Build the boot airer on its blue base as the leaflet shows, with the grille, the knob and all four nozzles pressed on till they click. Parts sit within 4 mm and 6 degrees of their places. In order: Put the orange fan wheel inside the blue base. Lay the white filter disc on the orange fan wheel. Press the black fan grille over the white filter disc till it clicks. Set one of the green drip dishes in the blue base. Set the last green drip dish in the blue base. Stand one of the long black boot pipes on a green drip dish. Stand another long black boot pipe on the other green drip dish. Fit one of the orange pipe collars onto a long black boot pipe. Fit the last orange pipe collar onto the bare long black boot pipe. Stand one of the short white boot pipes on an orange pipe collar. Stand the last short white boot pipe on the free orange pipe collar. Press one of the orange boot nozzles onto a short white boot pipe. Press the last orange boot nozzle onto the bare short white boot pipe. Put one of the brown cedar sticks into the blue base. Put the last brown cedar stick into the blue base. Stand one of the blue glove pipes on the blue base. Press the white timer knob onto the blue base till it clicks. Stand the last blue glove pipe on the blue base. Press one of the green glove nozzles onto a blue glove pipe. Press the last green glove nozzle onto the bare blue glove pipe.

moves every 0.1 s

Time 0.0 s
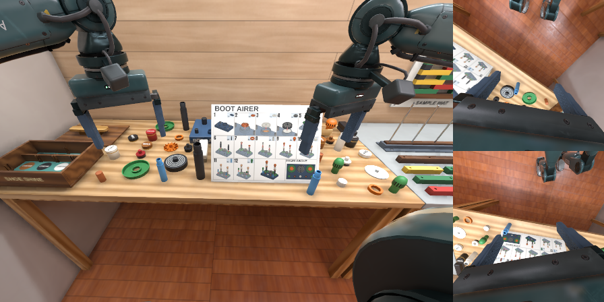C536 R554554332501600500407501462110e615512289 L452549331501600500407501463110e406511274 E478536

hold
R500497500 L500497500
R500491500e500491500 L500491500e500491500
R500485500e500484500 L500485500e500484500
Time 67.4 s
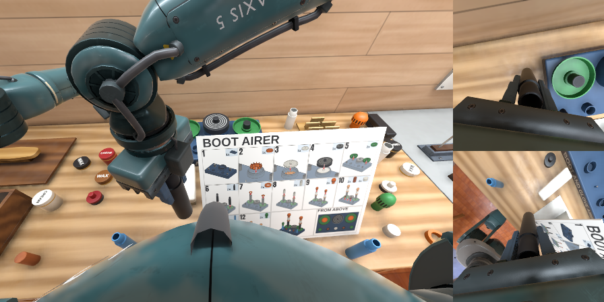C549 R477569293500600500535500594035e548490303 L434607386507598519594500467035e408540304 E497549

R509449518500506500500e521483489
R510451521500507500500
R512454525500508500500
R514455528500508500500
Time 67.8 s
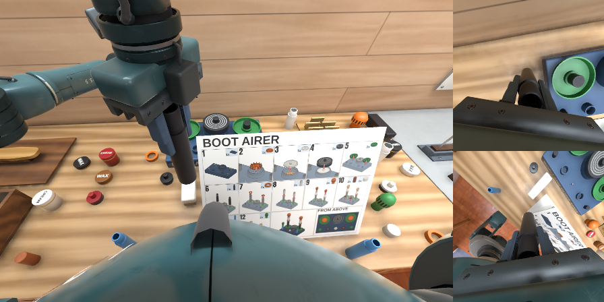C549 R482547302499600500545500589035e557484299 L434607386507598519594500467035e408540304 E497549

R516458531500509499500
R517462534500511499500
R519466537500512500500
R521469541501513500500
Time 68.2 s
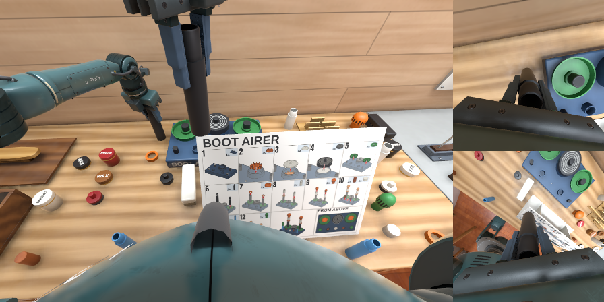C549 R489529317500600499559501581035e562482297 L434607386507598519594500467035e408540304 E497549

R522475543501513500500e502498498
R522480546501514500500
R523487547500515500500
R524495549500515500500
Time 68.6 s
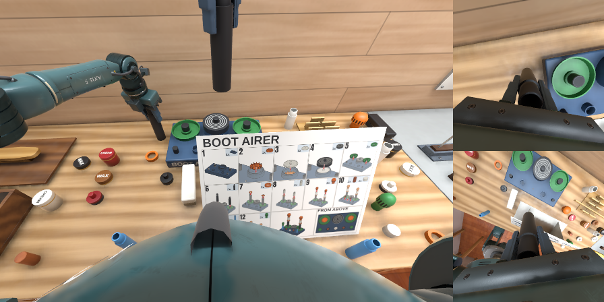C549 R500520337500600499575501566035e562483298 L434607386507598519594500467035e408540304 E497549

R525504549501515500500
R524512547501515500500
R522520545501514500500
R520528543500513499500
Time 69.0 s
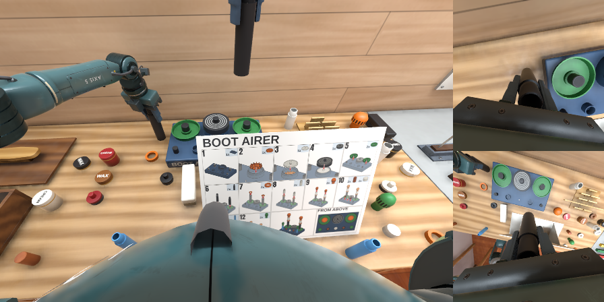C549 R511525357499600500588501548035e559490303 L434607386507598519594500467035e408539304 E497549

R518535538500511499500
R516541533501510500500
R514546528501509500500
R511549523501507500500
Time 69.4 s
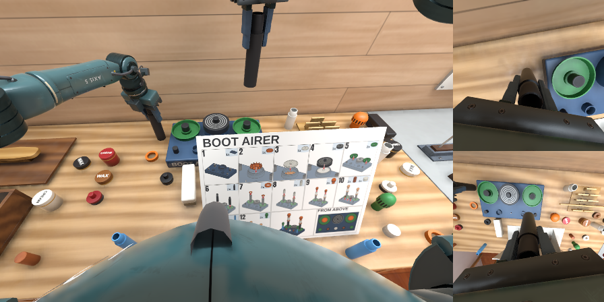C549 R518543372500600500594500533035e558500310 L434607386507598519594500467035e408539304 E497549

R508551518500505500500e504521509
R507551514500504500500
R505553510500504500500
R504553507
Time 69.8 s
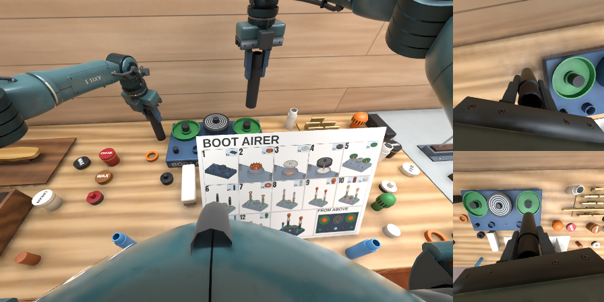C549 R522566378500600499596500527035e560510314 L434607386507598519594500467035e408540304 E497549

R502545504501501500500
R500533502
R500518500
R500508500
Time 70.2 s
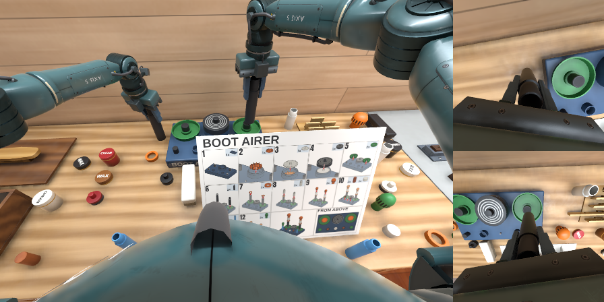C549 R522581379501600500597499526035e562517316 L434607386507598519594500467035e408540304 E497549

hold
hold
hold
hold
R498501505500500500508
